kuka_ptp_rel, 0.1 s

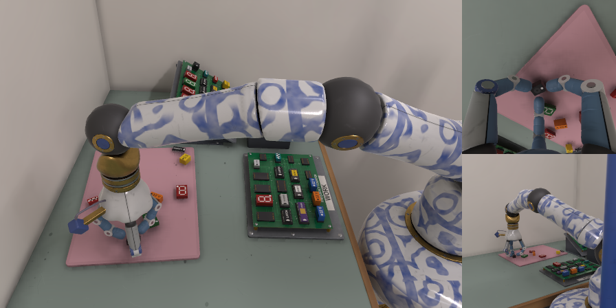R joints -15 61 -29 51 26 74 62, 680 39 19, -1 0 -100, 34 -94 -1, 26, tips 0 -21 132, 18 11 132, -18 11 133. Torso joints 483. Base. Camera 534 484 594, -5 -78 -63, -100 1 6

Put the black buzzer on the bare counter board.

SET_thumb({thumb_x 0.0, thumb_y 1.0, thumb_z 1.0})
SET_middle({middle_x 1.3, middle_y -0.6, middle_z 0.5})
